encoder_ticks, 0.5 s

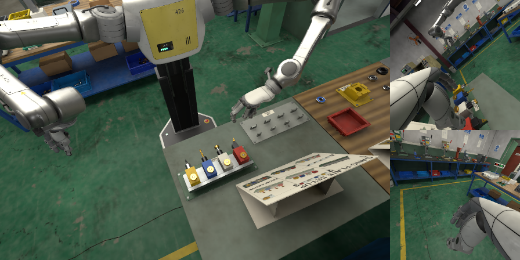R joints 92 93 -97 113 -101 105 -1, 454 -511 329, 31 -22 -93, -72 -70 -7, 33, tips 15 26 134, 26 75 135, 7 75 135, -11 43 71. L joints 76 78 -106 117 -13 21 73, 503 158 237, 10 -30 -95, -6 95 -30, 69, tips 12 -8 134, 26 -93 136, 7 -94 135, -11 -44 71. Torso joints 837. Base. Camera 904 -131 880, -54 11 -84, 33 94 -9
3096,3112,939,3338,896,3248,2032,33,15,26,134,26,75,135,7,75,135,-11,43,71,2914,2934,836,3377,1896,2285,2873,69,12,-8,134,26,-93,136,7,-94,135,-11,-44,71,837,0,0,2048

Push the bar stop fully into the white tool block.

3096,3111,939,3337,896,3248,2031,33,14,26,134,26,75,135,7,75,136,-11,43,71,2952,2993,822,3389,1885,2341,2894,69,11,-9,134,26,-92,136,7,-94,135,-11,-44,72,837,0,0,2048
